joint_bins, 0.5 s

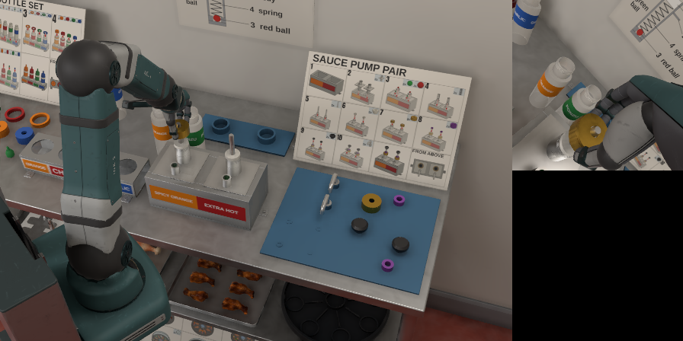R joints -40 14 126 3 0, 427 327 219, 0 0 -100, 77 64 0, 43, tips 15 15 125, 21 74 125, 4 73 126. Torso joints 673. Base. Camera -166 -826 1350, 41 57 -71, 80 -61 -3

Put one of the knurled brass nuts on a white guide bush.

128 143 131 110 128 73 128 128 128 128 128 128 128 128 128 128 128 128 128
